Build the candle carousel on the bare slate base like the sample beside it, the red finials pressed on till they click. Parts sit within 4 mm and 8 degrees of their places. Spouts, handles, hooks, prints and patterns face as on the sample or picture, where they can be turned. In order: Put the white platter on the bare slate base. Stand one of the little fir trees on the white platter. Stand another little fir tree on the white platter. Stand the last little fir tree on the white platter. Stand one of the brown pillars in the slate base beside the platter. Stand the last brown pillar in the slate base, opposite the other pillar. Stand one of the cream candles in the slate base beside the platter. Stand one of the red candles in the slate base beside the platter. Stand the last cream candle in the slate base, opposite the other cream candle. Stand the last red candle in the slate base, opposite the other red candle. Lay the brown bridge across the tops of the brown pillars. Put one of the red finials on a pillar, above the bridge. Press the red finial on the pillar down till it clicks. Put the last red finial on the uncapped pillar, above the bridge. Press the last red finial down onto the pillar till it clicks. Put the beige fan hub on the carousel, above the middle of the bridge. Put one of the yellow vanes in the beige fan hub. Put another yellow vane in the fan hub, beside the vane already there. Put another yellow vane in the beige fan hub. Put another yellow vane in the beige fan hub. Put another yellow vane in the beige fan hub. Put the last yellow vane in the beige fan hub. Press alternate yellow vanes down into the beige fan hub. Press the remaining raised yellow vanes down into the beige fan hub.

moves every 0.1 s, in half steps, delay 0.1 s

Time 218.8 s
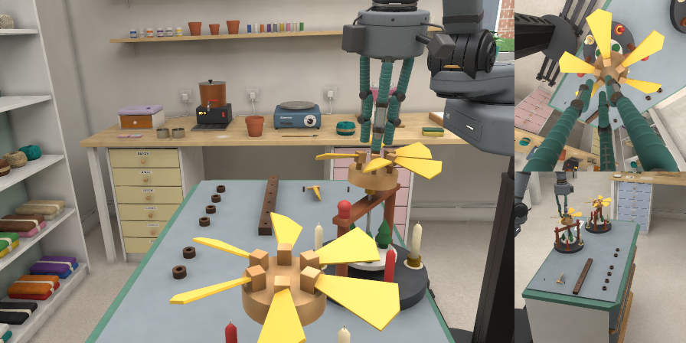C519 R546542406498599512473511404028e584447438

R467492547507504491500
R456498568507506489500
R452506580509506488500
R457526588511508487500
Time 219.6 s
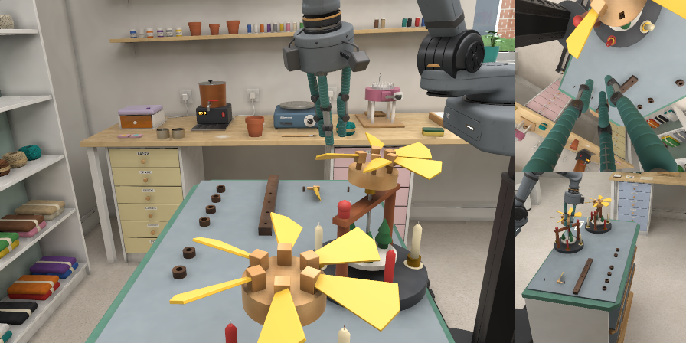C519 R531549435516596524468528409028e565453444

R486574578511506487500
R487574577511506487500
R488574579510506489500
R489572581510506489500
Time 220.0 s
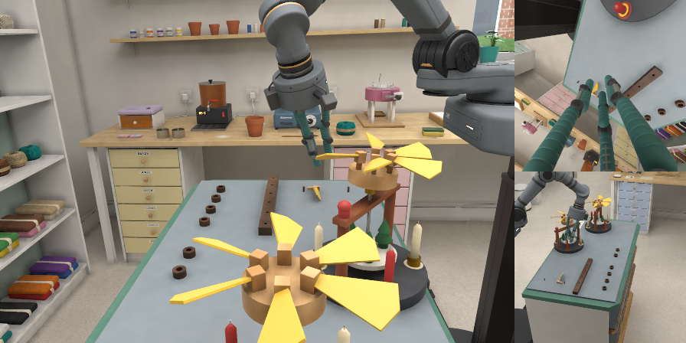C519 R527567454529591531467540414028e548465449

R490570582509506488500
R493566583509506488500
R497564585510506489500
R499556577508506490500
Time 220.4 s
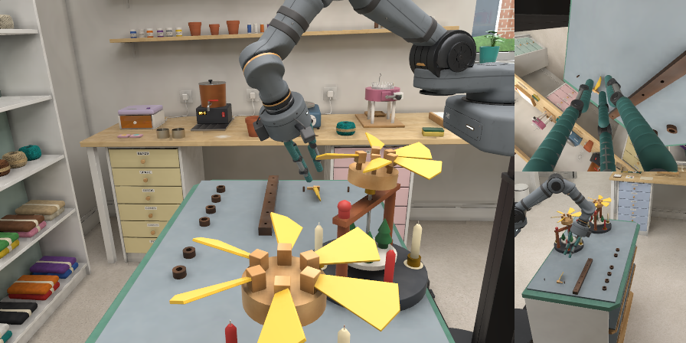C519 R526580470539585535467548419028e538476455

R501546564508504493500
R508540544505502497500
R512532525503500498500
R509518511
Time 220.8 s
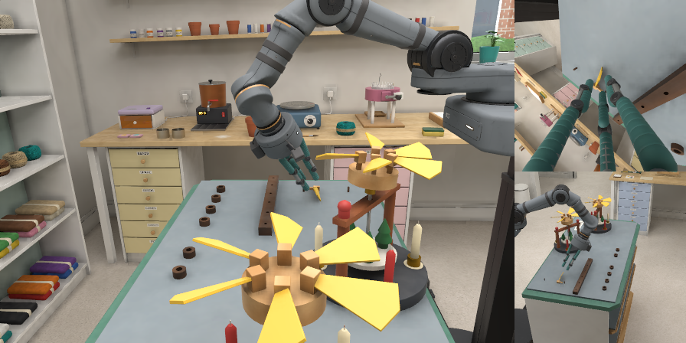C519 R527592485545580538468555423028e530488463

hold
hold
hold
hold
R509516507500500500489
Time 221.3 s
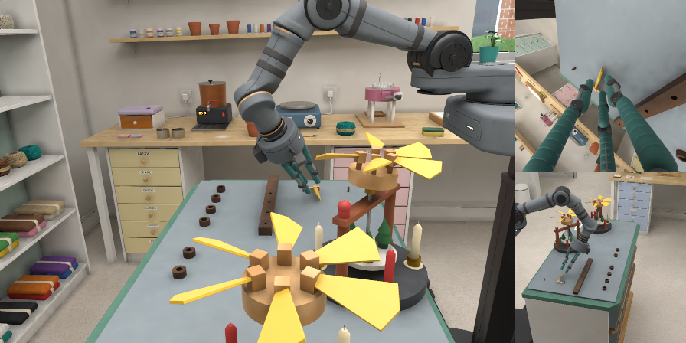C519 R527593486545580539468555423028e530488463

R517530513
R520536518
R516532516
R511518510
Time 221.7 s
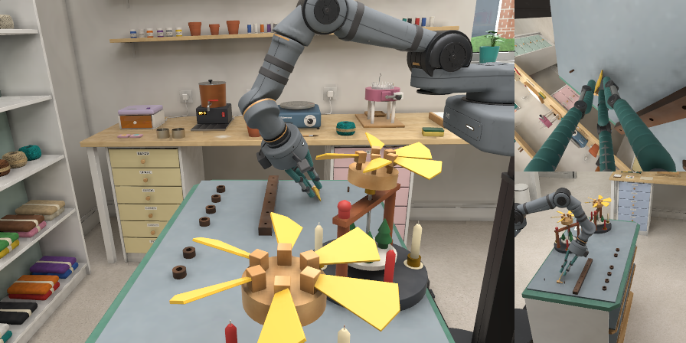C519 R531600489546580539468556423017e529492464

hold
hold
R500502500500500500483
hold
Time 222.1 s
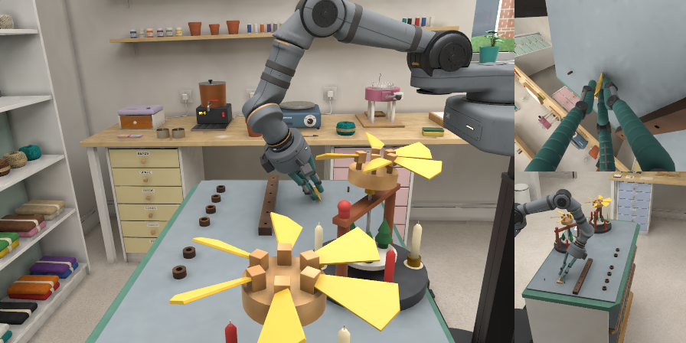C519 R532601489545580539468555423017e529492465

hold
hold
hold
hold
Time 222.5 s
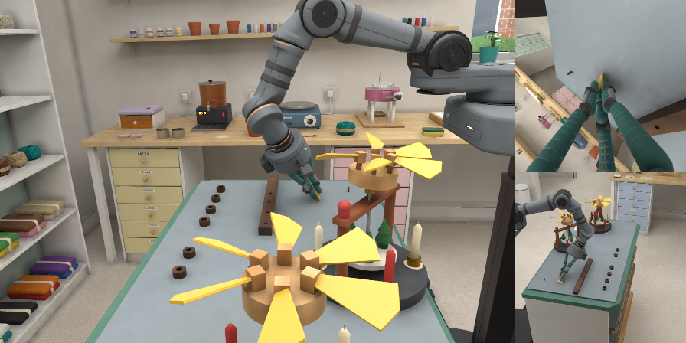C519 R532601489545580539468555423008e528492465

hold
hold
hold
hold
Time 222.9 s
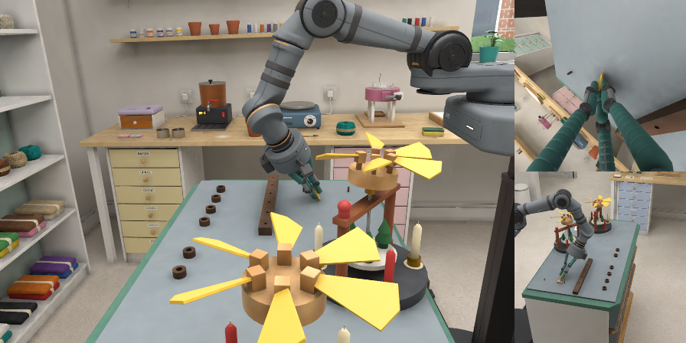C519 R532601489545580539468555423007e528492465

R499482498
R500466496497504499500
R498464485489510497500
R495468475482518492500
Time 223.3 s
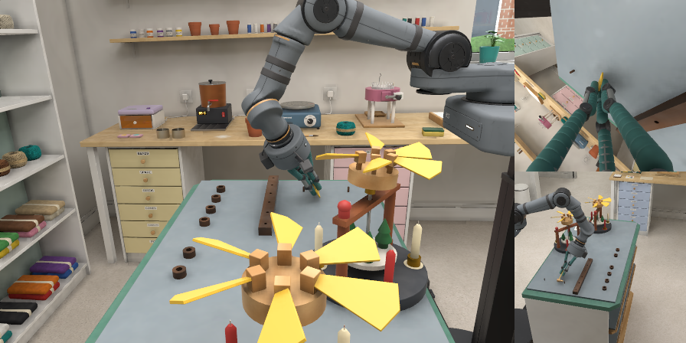C519 R531596488546581536467554423007e530487466

R489462465472524488500
R489456458466528485500
R489452453463530485500
R488452452463532485500
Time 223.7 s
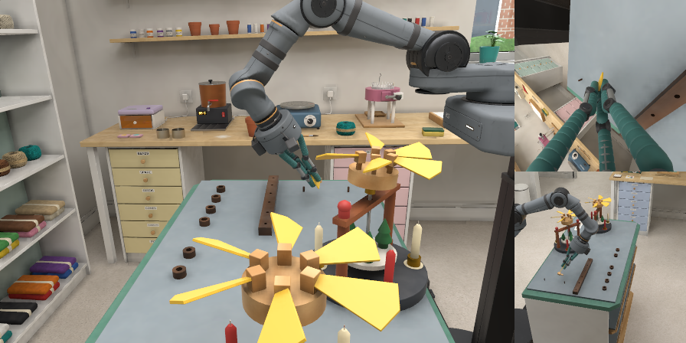C519 R529588480557581510456541420007e529488475

R487452450463534485500
R487452450461532486500
R485448451461532486500
R486448453463534485500
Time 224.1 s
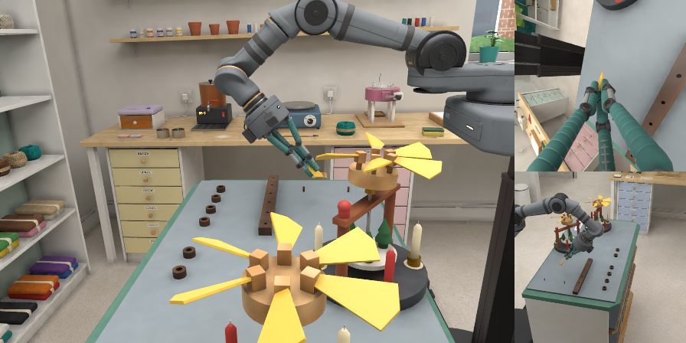C519 R526577470564573474441524423007e528492486

R488450452463532485500
R488452449461532486500
R488452449461532486500
R493454448463532485500
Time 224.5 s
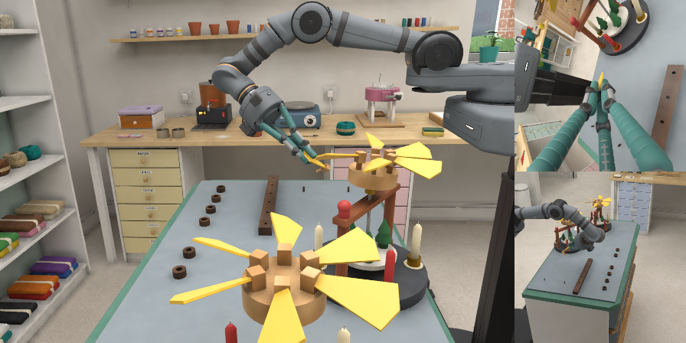C519 R523567460561557445428513432007e528495493

R496458449463532485500
R497460448464532486500
R501462446464532486500
R504466444464530486500
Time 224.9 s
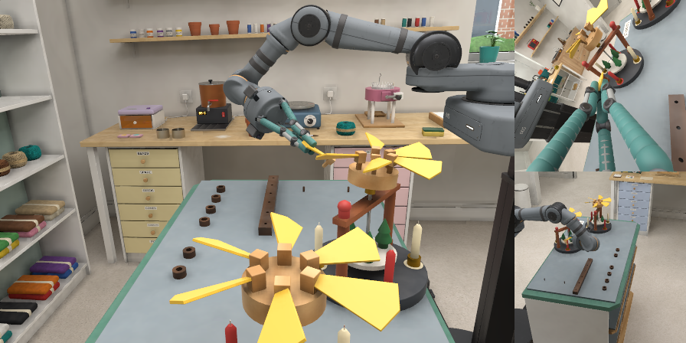C519 R522556447548528417413504451007e529496499

R506470443464530486500
R510472443464530486500
R514474441464530486500
R517478439464530486500
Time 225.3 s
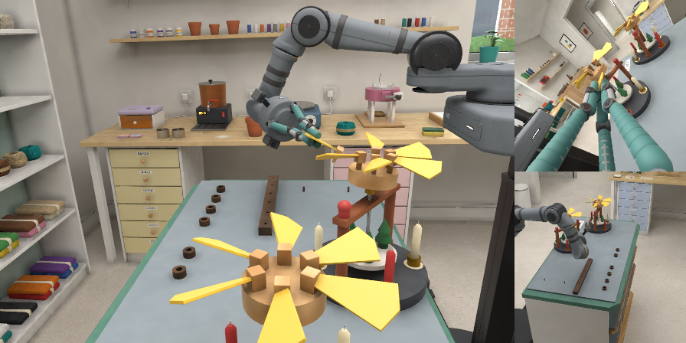C519 R524550436531503405405503469007e529497499

R517480441464530486500
R517480446465528488500
R515482451470524488500
R512486458473520490500
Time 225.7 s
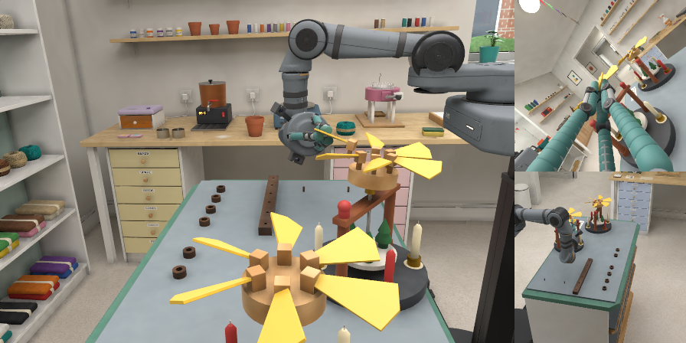C519 R528545422504472404401509493007e526508492

R510492469480516493500
R507498480486512496500
R506510490494506497500
R503520494496502498500
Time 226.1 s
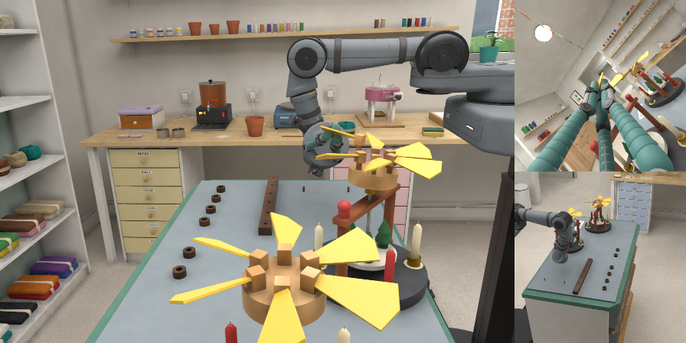C519 R530544416492460409401514503007e525517486

R501516497
hold
hold
hold
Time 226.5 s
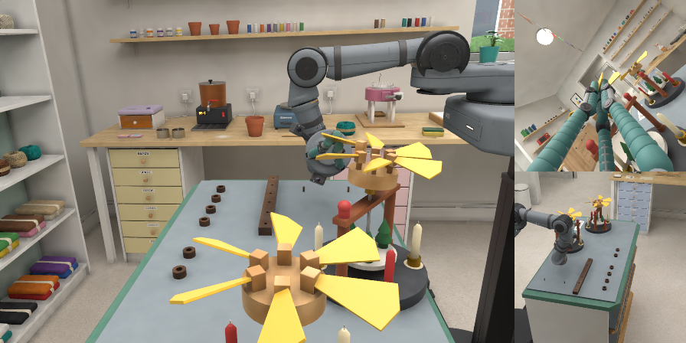C519 R530547416491459409401515503007e526519485

hold
hold
R500504500
R500508500
R500512500
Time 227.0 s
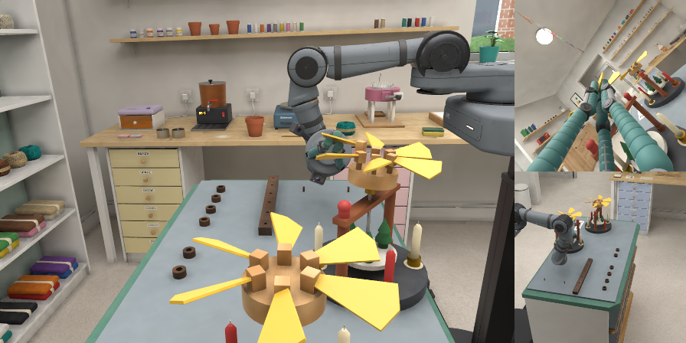C519 R530547416491459409401515503007e526520485

R500512500
R498512501
R500508500
R500500500500500500500
